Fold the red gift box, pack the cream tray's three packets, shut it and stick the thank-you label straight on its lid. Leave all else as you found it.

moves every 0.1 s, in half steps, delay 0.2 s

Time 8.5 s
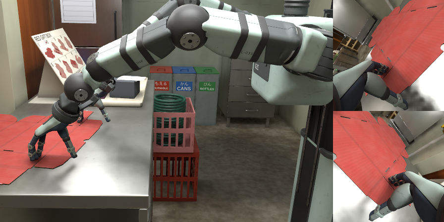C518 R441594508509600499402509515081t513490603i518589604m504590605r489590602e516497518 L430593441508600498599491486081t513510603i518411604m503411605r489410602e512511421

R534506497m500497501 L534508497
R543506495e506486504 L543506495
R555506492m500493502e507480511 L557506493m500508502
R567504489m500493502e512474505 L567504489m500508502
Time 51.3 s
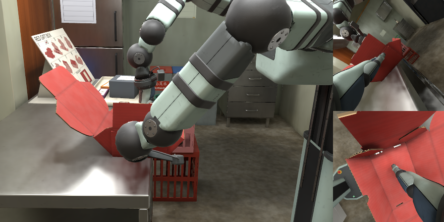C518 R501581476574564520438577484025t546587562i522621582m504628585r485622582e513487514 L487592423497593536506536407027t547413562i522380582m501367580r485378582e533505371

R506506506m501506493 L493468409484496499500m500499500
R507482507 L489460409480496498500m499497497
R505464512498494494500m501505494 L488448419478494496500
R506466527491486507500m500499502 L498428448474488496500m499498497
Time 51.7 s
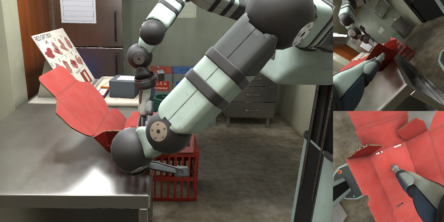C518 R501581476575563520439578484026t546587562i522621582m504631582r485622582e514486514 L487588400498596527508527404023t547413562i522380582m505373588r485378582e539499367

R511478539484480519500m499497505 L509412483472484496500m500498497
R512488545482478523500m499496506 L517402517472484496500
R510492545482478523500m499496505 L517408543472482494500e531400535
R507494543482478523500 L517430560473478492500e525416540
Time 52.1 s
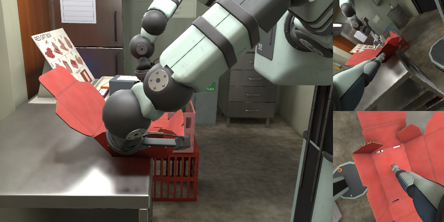C518 R501576480569569523436573474027t546587562i522621582m504633581r485622582e515479523 L486575389499599511516511402023t547413562i522380582m504373588r485378582e544484368

R507496541484480525500m500499501 L518454572473476490500e512430547
R507496541484480525500 L520470582475474490500
R509496543482478525500e516494576 L521480588477474490500
R508496545482478525500e520500580 L521484592479474490500
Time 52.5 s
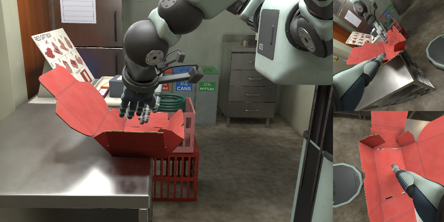C518 R502575490551583523430556455025t546587562i522621582m503629586r485622582e517474537 L490559401505599491532490406023t547413562i522380582m504373589r485378582e550465376

R508496545484478523500e524502580 L519486592479472490500
R508496545484478523500 L515490587481472488500
R508496545482478523500 L511494583483472485500
R512498545482478523500 L508498581483472483500
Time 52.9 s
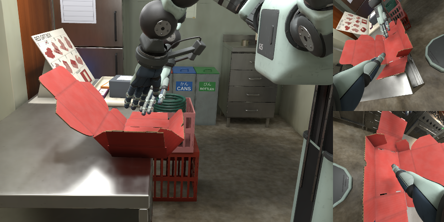C518 R503574499531593519431536437025t546587562i522621582m503629586r485622582e522472554 L494555419515596476549471417023t547413562i523380582m504373589r485378582e547455390

R518500548482476523500 L504502577485472481500
R528502550482474521500 L504504575487472481500
R540506553483474517500 L502504572487472481500
R555510559483472513500 L502504570487472481500
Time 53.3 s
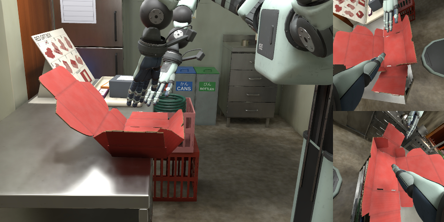C518 R505574510510599508440512421025t546587562i522621582m503629586r485622582e536479580 L496555439536588469560453436023t547413562i523380582m504373589r485378582e538453412

R564512555483472511500 L503504564487474483500
R557508543487476507500 L504504550491480487500
R546506532492482503500 L503502536495484490500
R538506527494484504500 L500502526495486492500
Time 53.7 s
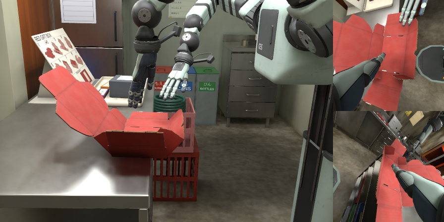C518 R514576521501600497455498411025t546587562i522621582m503629586r485622582e553491597 L497555452552580469564440452023t547413562i523380582m504373589r485378582e533456423

R538508525494484504500 L500504528495486492500
R540508527492484503500e596648506 L503502532495486492500
R542508531492484501500e583628489 L503502534493488491500
R543508536494486502500e570576484 L503502532493488491500
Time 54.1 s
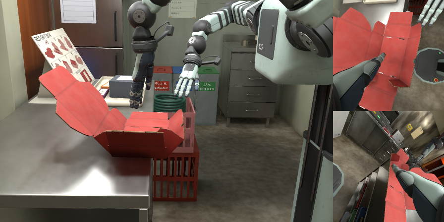C518 R523577528498600491467491406025t546587562i522621582m503629586r485622582e573510605 L497556460561574472564433462023t547413562i523380582m504373589r485378582e530459429

R541510533494484504500 L503504532493486489500
R541526533490480503500 L501516542493480487500
R535544533488478503500 L502532554491476485500
R515558519490482501500 L502550544491482487500
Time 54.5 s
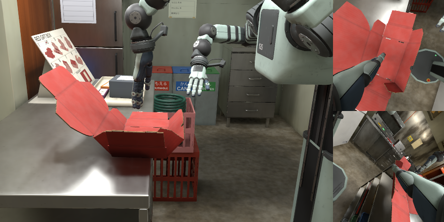C518 R532579534497599484479483404025t546587562i522621582m503629586r485622582e590531601 L497556468569568475563427473023t547413562i523380582m504373589r485378582e527463436

R492568501492488501500e461490509 L502566526495490492500
R477566490496492502500e445494508 L501574508
R471558490e446510500 L502570498
R469554491e455532490 L502542494
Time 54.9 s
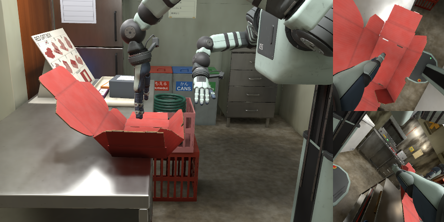C518 R534593538498597474493474404025t546587562i522621582m503629586r485622582e587532601 L498569478578560481558420486023t547413562i523380582m504373589r485378582e520478446

R471550490e468554479
R485530493e481544482
L504498500
R502500498
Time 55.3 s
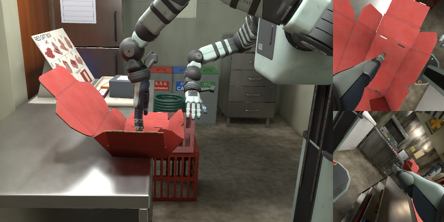C518 R527605536498597474494474404025t546587562i522621582m503629586r485622582e581540598 L497576478578560481558420486023t547413562i523380582m504373589r485378582e519482446

hold
hold
hold
hold
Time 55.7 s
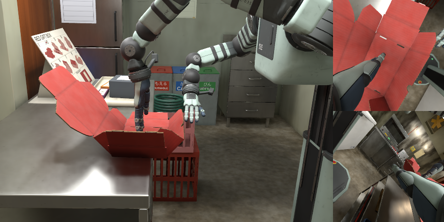C518 R527605536498597474494474404025t546587562i522621582m503629586r485622582e581540598 L498576478578560481558420486023t547413562i523380582m504373589r485378582e519482446

R504498496 L504498496
R504496494 L504498494
L504498494
hold
hold
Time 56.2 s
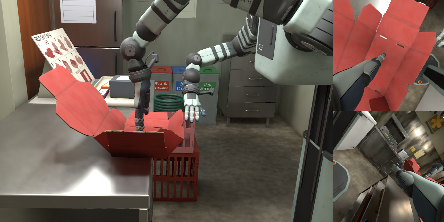C518 R527605536498597474494474404025t546587562i522621582m503629586r485622582e581540598 L498576477578560481558420486023t547413562i523380582m504373589r485378582e519481446

hold
hold
Re492486505
hold
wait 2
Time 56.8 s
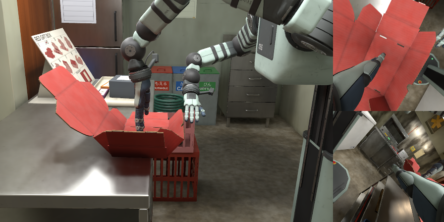C518 R527605536498597474494474404025t546587562i522621582m503629586r485622582e580538599 L498576477578560481558420486023t547413562i523380582m504373589r485378582e519481446

hold
L502498498
R504498502
R503500508502502500500
R503500514502506498500
R504500520504508498500
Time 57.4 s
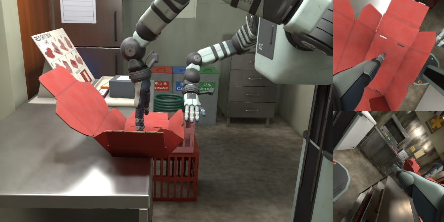C518 R527605536498597474494474404025t546587562i522621582m503629586r485622582e580538599 L498576477578560481558420486023t547413562i523380582m504373589r485378582e519481446

R506500525506508498500
R506500529506508500500
R507500533506508500500
R507498537508508499500
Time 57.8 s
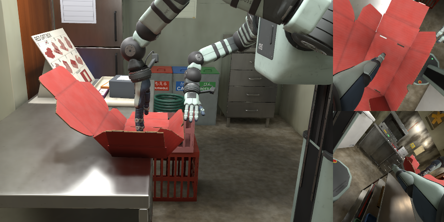C518 R528605542498597478488477403025t546587562i522621582m503629586r485622582e582532601 L498576477578560481558420486023t547413562i523380582m504373589r485378582e519481446

R505496537508508499500
R501494534508506501500e501466508
R502492530508504501500e497464508
R500492524508502501500e491458507
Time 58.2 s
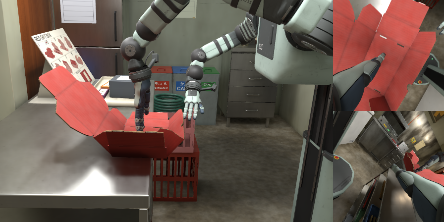C518 R528605549497598482483482403025t546587562i522621582m503629586r485622582e584527603 L498576477578560481558420486023t547413562i523380582m504373589r485378582e519481446

R497494518506500500500e481460507
R493494507504498502500e478464504
R492494499504496502500e474468504
R493494489502496502500e466474503
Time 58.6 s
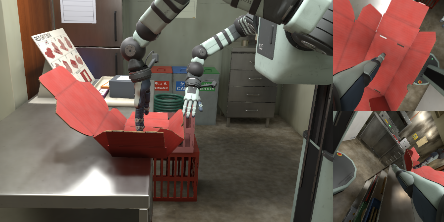C518 R528604555497599487481487403025t546587562i522621582m503629586r485622582e582519605 L498576477578560481558420486023t547413562i523380582m504373589r485378582e519481446

R494498479498494500500e464478499
R494498473496492502500e458484497
R497500468494492502500e460490495
R497500462492494499500e466500495 Le498504502
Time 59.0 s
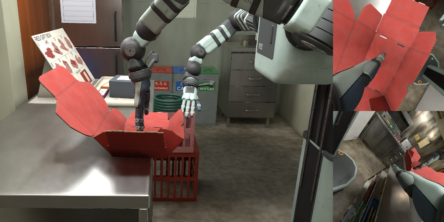C518 R525604553496599488485487402025t546587562i522621582m503629586r485622582e576514605 L498576477578560481558420486023t547413562i523380582m504373589r485378582e519481446

R497502460492494499500e469506491
R501504458490494499500e471510492
R503504460490494499500e472510494
R503502466492496499500e476510494
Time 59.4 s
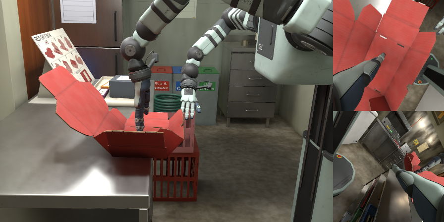C518 R524604545497598482490482402025t546587562i522621582m503629586r485622582e568513604 L498576477578560481558420485023t547413562i523380582m504373589r485378582e519481446

R502500470494496502500e482510495
R504500476494498500500e488510495
R503500484e490506497
R503500492498500500500
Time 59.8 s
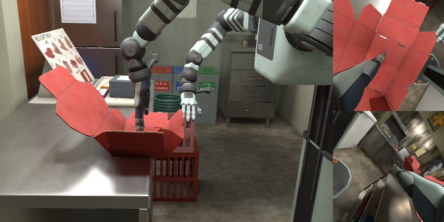C518 R524605537498597476494476403025t546587562i522621582m503629586r485622582e564515603 L498576477578560481558420486023t547413562i523380582m504373589r485378582e519481446

hold
hold
hold
L500512498
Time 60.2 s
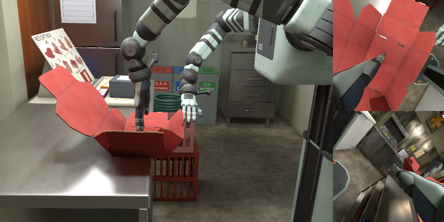C518 R524605535499597474494474404025t546587562i522621582m503629586r485622582e563516602 L498576477578560481558420486023t547413562i523380582m504373589r485378582e519481446

L500524498
L500530498
R496496498 L500526496
R470484494 L502518496m500498497
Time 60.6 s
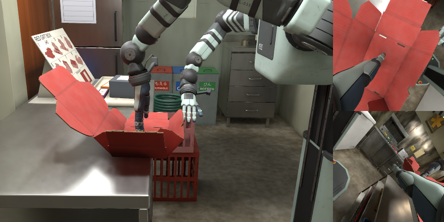C518 R524605535499597474494474404025t546587562i522621582m503629586r485622582e563516602 L497580477578560481558420485023t547413562i523380582m504374589r485378582e518484446

R443472489 Lm500495494
R431470488500498500500
R435474489r500500499 Lm500494492
R443476485 L506514494m499493490
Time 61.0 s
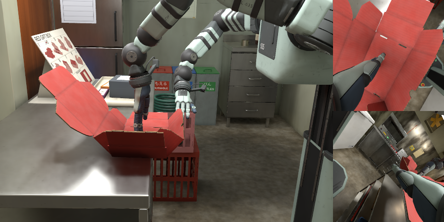C518 R515600534498597474494474404025t546587562i522621582m503629586r485622582e557515600 L497581478575563481561422485021t547413562i523380582m504377593r485378582e518484446

R447478482r499501499 Lm499492489
R452482474502500500500r498501499 L506514494m499491488
R457486464502496500500r497501499 Lm499491487
R459488459500488500500 Lm499491486
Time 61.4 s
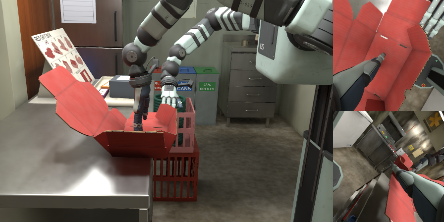C518 R505596531498597474495474404025t546587562i522621582m503629586r487621582e551514598 L497581478575563481562423485021t547413562i523380582m504377593r485378582e518484446

R463492457500480500500r499500500
R471500456500474500500r501500500 Lm499490484
R479504456500470500500 Lm499491487
R489508457500468500500m499501499e446504450 Lm499489487
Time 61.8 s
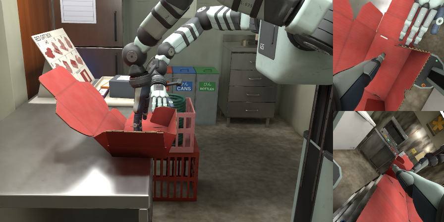C518 R497595522501597474506474404024t546587562i522621582m504628586r484622582e539513591 L497581478575563481562423485021t547413562i523380582m504377589r485378582e518484446

R493512459502468500500m499501499e450510448 Lm499487486
R497516464502470500500e452506446 Lm499487487
R498518470500472500500e458502446 Lm499486486
R499512482500482500500i500497502m501499501e475504466 Lm499486486
